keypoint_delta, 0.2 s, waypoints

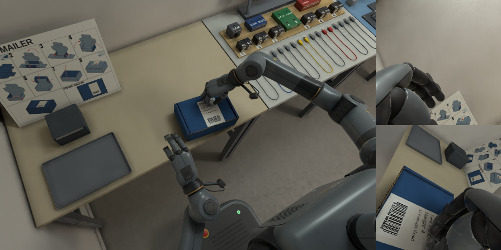R 157 850 500, -5 100 0, -99 -5 -13, 9, tips 18 34 123, 25 60 125, 6 60 125, -13 40 67. L 6 758 282, -45 47 76, 25 88 -40, 41, tips 17 -18 123, 26 -75 125, 6 -76 124, -13 -40 67. Base. Camera 1791, 6 90 42, 100 -7 0

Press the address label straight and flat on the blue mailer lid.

R500502511504500499496500497t498496501i500500500m500500500r500501500 L500501500499498500501498501t500500500i500500500m500500500r500500500 B500500500
